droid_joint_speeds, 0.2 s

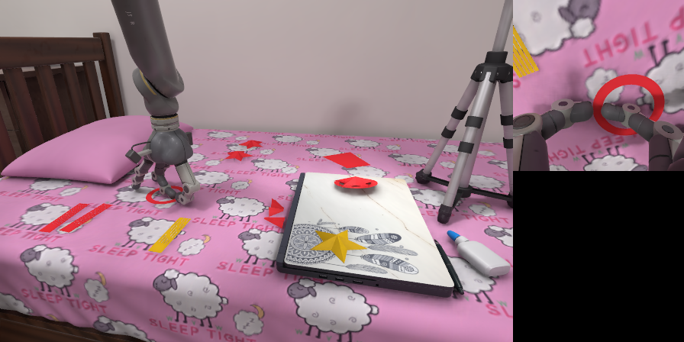R joints -20 53 19 103 -41 34 -58, 495 310 583, 0 0 -100, -34 94 0, 9, tips 0 -19 157, 30 124 157, 0 14 160, -30 125 157. Torso joints 597. Camera 326 -361 930, 47 79 -39, 86 -52 -2

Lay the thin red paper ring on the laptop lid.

[0.00, 0.00, 0.00, 0.00, 0.00, 0.00, 0.00, 0.98, 0.000, 0.013, 0.000, 0.000, 0.000, 0.000, 0.000, -0.014, -0.002, 0.000, 0.000, 0.000, 0.000]
